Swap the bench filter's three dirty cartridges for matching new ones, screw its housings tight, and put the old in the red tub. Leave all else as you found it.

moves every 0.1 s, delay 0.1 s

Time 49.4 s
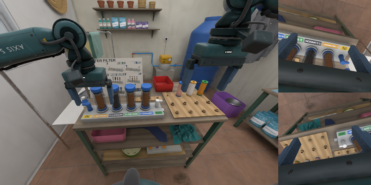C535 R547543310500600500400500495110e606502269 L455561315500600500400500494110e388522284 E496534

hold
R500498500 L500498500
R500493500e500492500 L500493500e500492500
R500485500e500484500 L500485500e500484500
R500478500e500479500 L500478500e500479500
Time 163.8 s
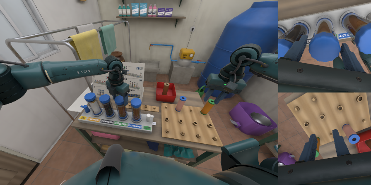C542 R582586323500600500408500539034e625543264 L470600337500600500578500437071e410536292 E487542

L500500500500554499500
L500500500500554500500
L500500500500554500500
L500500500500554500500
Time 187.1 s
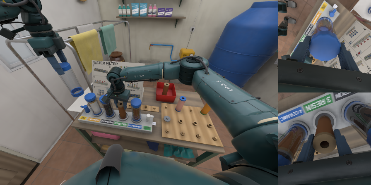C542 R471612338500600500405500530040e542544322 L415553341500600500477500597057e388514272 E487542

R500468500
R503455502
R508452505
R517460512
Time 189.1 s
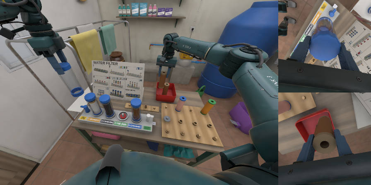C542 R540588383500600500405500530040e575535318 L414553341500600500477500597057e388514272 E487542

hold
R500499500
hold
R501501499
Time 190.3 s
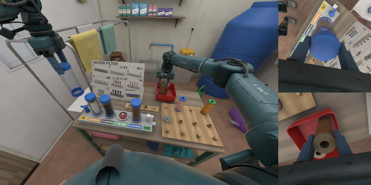C542 R542612384500600500405500530040e575545318 L415553341500600500477500597057e388514272 E487542

R500520499
R500514500
R500507500
R500502500
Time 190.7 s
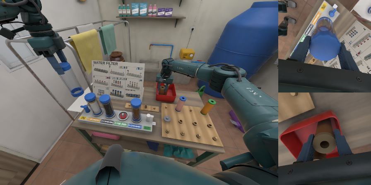C542 R543621384500600500405500530040e574550318 L415553341500600500477500597057e388514272 E487542

hold
hold
R500499500500500500512
hold
hold
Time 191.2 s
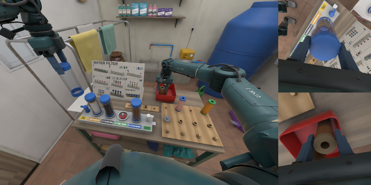C542 R543621384500600500405500530047e574551318 L415553341500600500477500597057e388514272 E487542

hold
R500492500
R500477500e504484499
R503465498e509479498
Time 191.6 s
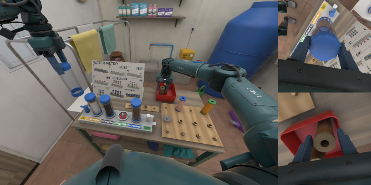C542 R542618384500600500405500530052e574550318 L415553341500600500477500597057e388514272 E487542

R507464496
R518470491
R532477483
R544484476499500500510
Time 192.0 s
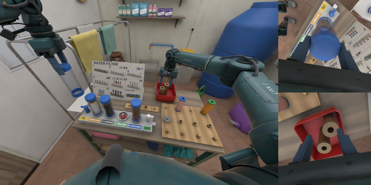C542 R548605381500600500405500530052e580543316 L415554341500600500477500597057e388514272 E487542

R548489474
R548494474
R549496474
R550498473
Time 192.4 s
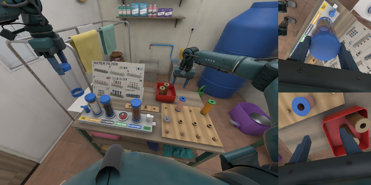C542 R567601370500600500405500530062e598540305 L415554341500600500477500597057e388514272 E487542

R550499473
R550500473
R549500473
R549500474
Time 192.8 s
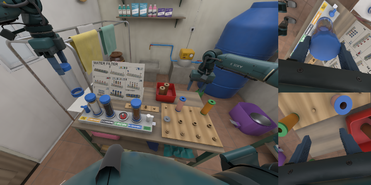C542 R586600360500600500405500530062e612541291 L415554341500600500477500597057e388514272 E487542

R550500473500500500500
R545500476
R537500480
R524500487
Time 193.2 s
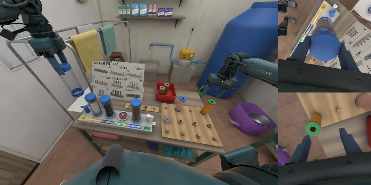C542 R606600348500600500405500530062e621542276 L414554341500600500477500597057e388514272 E487542

R511500495
hold
hold
hold
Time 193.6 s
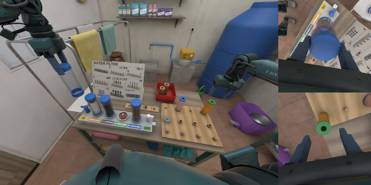C542 R612600345500600500405500530062e623543271 L415554341500600500477500597057e388514272 E487542

hold
R501513501e500507501 Le502504500
R503526501
R504535501
R503537501
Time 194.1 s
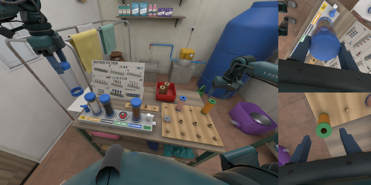C542 R613604345500600500405500530062e623543272 L414552341500600500477500597057e388514272 E487542

R501534500
R500525500
R500513500
R500504500
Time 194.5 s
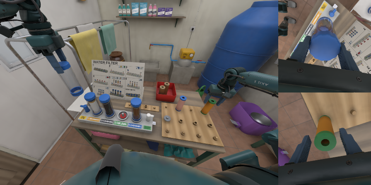C542 R613617345500600500405500530062e622544274 L415552341500600500477500597057e388514272 E487542

hold
R500500500500501500460
R500500500500501500460
R500500500500500500460
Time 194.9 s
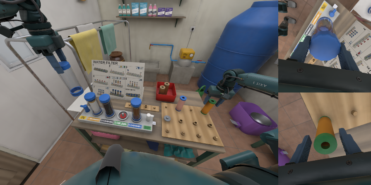C542 R613618345500600500405500531056e622544274 L415552341500600500477500597057e388514272 E487542

R500499500500499500460
R500500500500500500460
hold
hold
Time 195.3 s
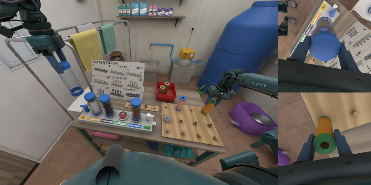C542 R613618345500600500405500531040e622545274 L414552341500600500477500597057e388514272 E487542

hold
R500483500
R499466500
R493453500
R484451499
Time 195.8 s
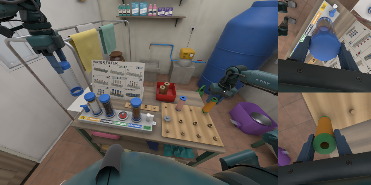C542 R613611345500600500405500531040e622544273 L414552341500600500477500597057e388514272 E487542

R472454498
R461463497
R453471496
R449477496499499501500
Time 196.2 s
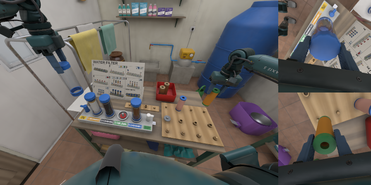C542 R602593345501600501405500531040e622542274 L415552341500600500477500597057e388514272 E487542

R446481496
R445484495e488493522
R445486495e487492523
R445487495e484490525
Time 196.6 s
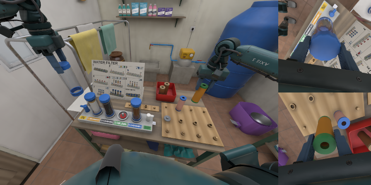C542 R580585343500600500405500530040e618540281 L415552341500600500477500597057e388514272 E487542

R444488495e481492528
R445488496e477492530
R444488496e473490531
R445488495500500500500
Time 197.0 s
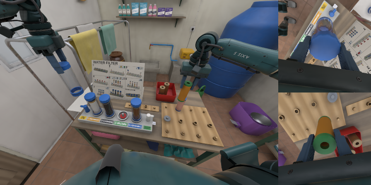C542 R557580342500600500405500530040e610537293 L415552341500600500477500597057e388514272 E487542

R446488495
R446488495
R445488496
R445488496
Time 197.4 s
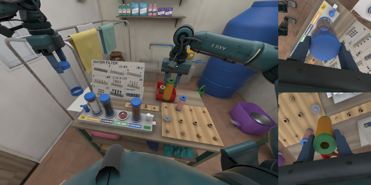C542 R533574341500600500405500530040e597532306 L415552341500600500477500597057e388514272 E487542

R445488495e456487522
R446488496500500500500e455485518
R445489496
R445491496
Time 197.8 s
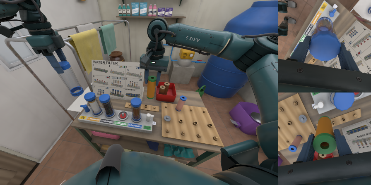C542 R510569340500600500405500530040e578527315 L415552341500600500477500597057e388514272 E487542

R445494496
R445497495
R447505495
R452513496
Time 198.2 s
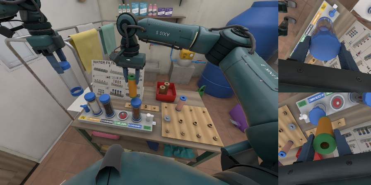C542 R487567338500600500405501530040e557524320 L415552341500600500477500597057e388514272 E487542

R467521498
R482523499
R494516500
hold
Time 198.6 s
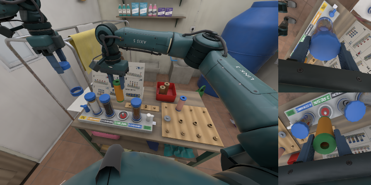C542 R472574337500600500405500530040e543527321 L415552341500600500477500597057e388514272 E487542

hold
hold
R501514500
R501530501
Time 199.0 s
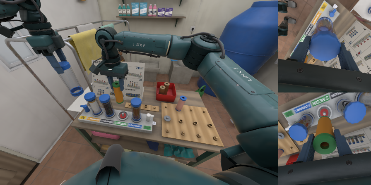C542 R471576337500600500405500530040e543528321 L415552341500600500477500597057e388514272 E487542

R501541501
R501543500
R501539500
R501534500
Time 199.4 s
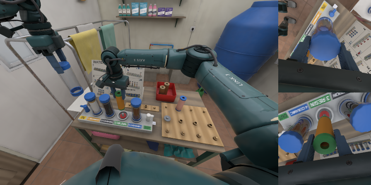C542 R471591338500600500405500530040e543536322 L415552341500600500477500597057e388514272 E487542

R501527500
R501524500
R500519500
R500516500
